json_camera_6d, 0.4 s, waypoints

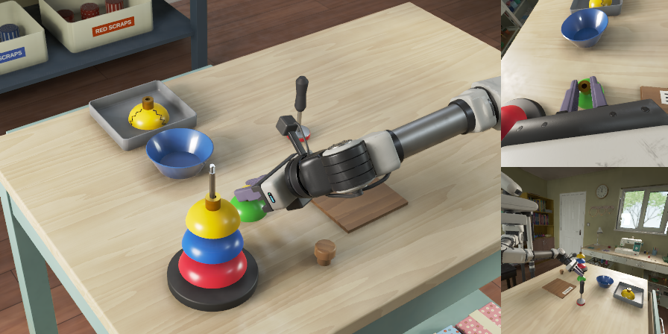R -4 38 1330, -65 17 74, 60 -48 64, 22. Base. Camera 883, 2 -79 -61
{"arm": {"position": [-0.004, 0.038, 1.330], "rotation": [-0.464, -0.861, -0.207, 0.600, -0.478, 0.642], "gripper": 0.022}, "base": [0.000, 0.000, 0.000]}

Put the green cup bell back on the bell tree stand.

{"arm": {"position": [-0.003, 0.019, 1.315], "rotation": [-0.464, -0.861, -0.207, 0.600, -0.478, 0.641], "gripper": 0.012}, "base": [0.000, 0.000, 0.000]}
